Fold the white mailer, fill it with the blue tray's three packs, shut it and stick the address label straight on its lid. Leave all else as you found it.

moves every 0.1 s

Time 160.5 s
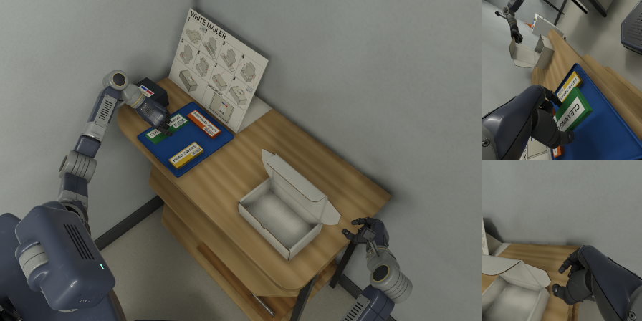C554 R573754379450567555574500568013t515527624i516567625m507543574r490541566l479539559e535748275 L430777488528592529428500569033t515486625i515420626m506455563r490458556l478458551e372760431

L519477474500489500500
L532489469500483500500e497522490
L539496467500479499500e500524490
L541498466500477499500e505522491
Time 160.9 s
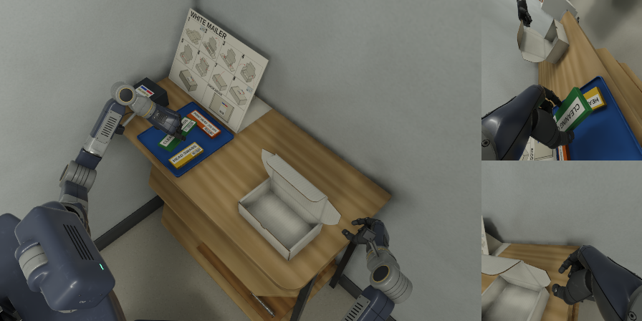C554 R573754379450567555574500568013t515527624i516567625m507543574r490541566l479539559e535748275 L441773477520591535414500551033t515486625i516420626m506455563r490458556l478458551e371768428

L543498465500477499500e511517494
L543498465500477499500
L542499465500476500500
L542498466500476500500
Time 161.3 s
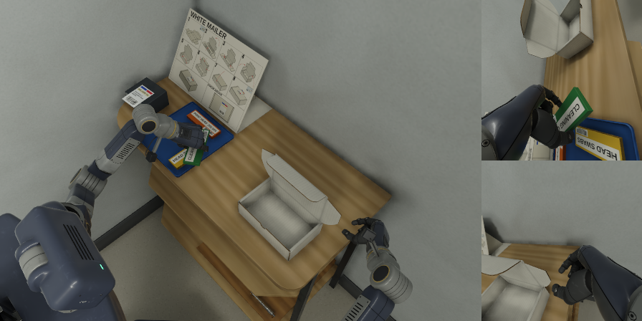C554 R573754379450567555574500568013t515527624i516567625m507543574r490541566l479539559e535748275 L462772461505591541401499513033t515486625i516420626m506455563r490458556l478458551e377773427

L543498467500477499500
L542498467500477499500
L541499466500477499500e545486506
L542498466500478499500e550483503
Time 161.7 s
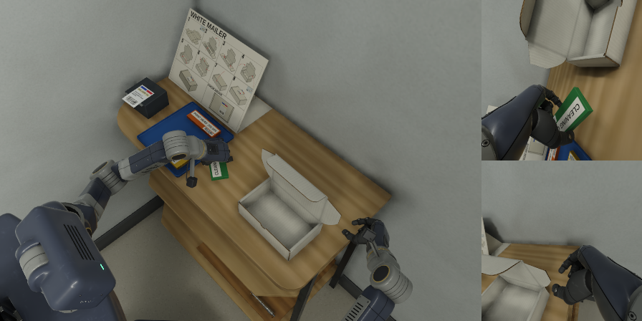C554 R573754379450567555574500568013t515527624i516567625m507543574r490541566l479539559e535748275 L481772446491591540402500479033t515486625i516420626m506455563r490458556l478458551e394770429

L541498466500480500500e554483498
L539499465500483500500e554485492
L537499463500486499500e552486487
L536499463500488499500e550486483
